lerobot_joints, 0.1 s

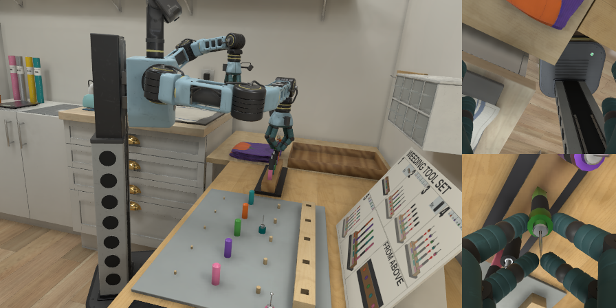R joints 84 37 -82 93 86 -95 48, 502 -146 145, 0 0 -100, 99 13 0, 14, tips 19 -14 131, 19 16 131, -19 9 128, -19 -8 128. L joints 131 59 -107 115 -63 98 -35, 393 225 299, 0 0 -100, 0 -100 0, 112, tips 19 66 131, 19 -66 131, -19 -66 131, -19 66 131. Torso joints 622. Base. Camera 66 -1250 466, 22 93 -29, 98 -21 6
{"right_j1.pos": 84.4, "right_j2.pos": 37.2, "right_j3.pos": -81.7, "right_j4.pos": 93.4, "right_j5.pos": 85.6, "right_j6.pos": -95.1, "right_j7.pos": 48.3, "right_grip.pos": 13, "right_thumb_x.pos": 18.6, "right_thumb_y.pos": -14.1, "right_thumb_z.pos": 130.8, "right_index_x.pos": 18.6, "right_index_y.pos": 16.3, "right_index_z.pos": 130.8, "right_middle_x.pos": -18.6, "right_middle_y.pos": 8.7, "right_middle_z.pos": 127.9, "right_ring_x.pos": -18.6, "right_ring_y.pos": -7.8, "right_ring_z.pos": 128.3, "left_j1.pos": 131.5, "left_j2.pos": 58.7, "left_j3.pos": -107.0, "left_j4.pos": 115.3, "left_j5.pos": -63.0, "left_j6.pos": 98.2, "left_j7.pos": -34.6, "left_grip.pos": 100, "left_thumb_x.pos": 18.6, "left_thumb_y.pos": 66.1, "left_thumb_z.pos": 131.0, "left_index_x.pos": 18.6, "left_index_y.pos": -66.1, "left_index_z.pos": 131.0, "left_middle_x.pos": -18.6, "left_middle_y.pos": -66.1, "left_middle_z.pos": 131.0, "left_ring_x.pos": -18.6, "left_ring_y.pos": 66.1, "left_ring_z.pos": 131.0, "t1.pos": 622.2, "forward.pos": 0.0, "left.pos": 0.0, "turn_left.pos": 0.0}

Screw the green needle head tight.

{"right_j1.pos": 84.1, "right_j2.pos": 38.2, "right_j3.pos": -81.0, "right_j4.pos": 96.4, "right_j5.pos": 85.8, "right_j6.pos": -95.9, "right_j7.pos": 88.7, "right_grip.pos": 0, "right_thumb_x.pos": 18.7, "right_thumb_y.pos": -9.3, "right_thumb_z.pos": 129.2, "right_index_x.pos": 18.6, "right_index_y.pos": 8.9, "right_index_z.pos": 128.5, "right_middle_x.pos": -18.6, "right_middle_y.pos": 8.8, "right_middle_z.pos": 127.9, "right_ring_x.pos": -18.6, "right_ring_y.pos": -7.2, "right_ring_z.pos": 127.3, "left_j1.pos": 131.6, "left_j2.pos": 58.5, "left_j3.pos": -106.9, "left_j4.pos": 115.0, "left_j5.pos": -62.8, "left_j6.pos": 98.5, "left_j7.pos": -34.7, "left_grip.pos": 100, "left_thumb_x.pos": 18.6, "left_thumb_y.pos": 66.1, "left_thumb_z.pos": 131.0, "left_index_x.pos": 18.6, "left_index_y.pos": -66.1, "left_index_z.pos": 131.0, "left_middle_x.pos": -18.6, "left_middle_y.pos": -66.1, "left_middle_z.pos": 131.0, "left_ring_x.pos": -18.6, "left_ring_y.pos": 66.1, "left_ring_z.pos": 131.0, "t1.pos": 620.0, "forward.pos": -0.1, "left.pos": 0.1, "turn_left.pos": 0.0}
